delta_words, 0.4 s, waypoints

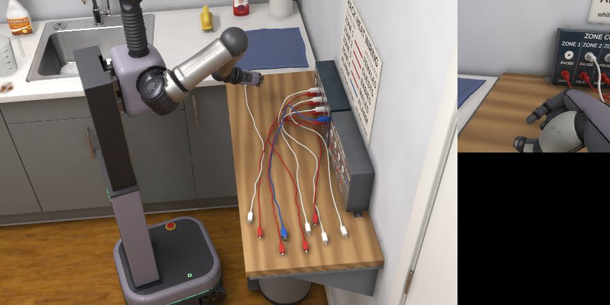R 38 1261 1779, 18 71 69, 97 0 -25, 11, tips 12 22 104, 13 56 105, 5 36 62, -8 34 55. Base. Camera 1328, -4 68 73, 100 5 0

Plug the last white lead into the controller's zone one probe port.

R left 43 down 26 away 27 ccw 10 close 1t499500499i500501500m500500500r500501499 B500500500
